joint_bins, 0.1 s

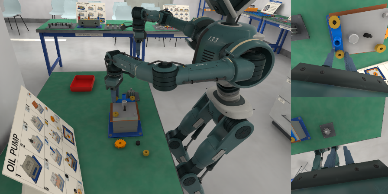R joints 100 64 -85 116 -79 101 -127, 392 -277 260, -1 0 -100, 0 -100 0, 26. L joints 84 5 -91 64 86 -85 -143, 531 -11 117, 1 -1 -100, 37 93 0, 31. Torso joints 384. Base. Camera 526 830 638, -15 -84 -52, -99 14 4

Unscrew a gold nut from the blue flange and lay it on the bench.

128 128 128 128 128 128 128 59 128 128 128 128 128 128 128 1 128 128 128 128
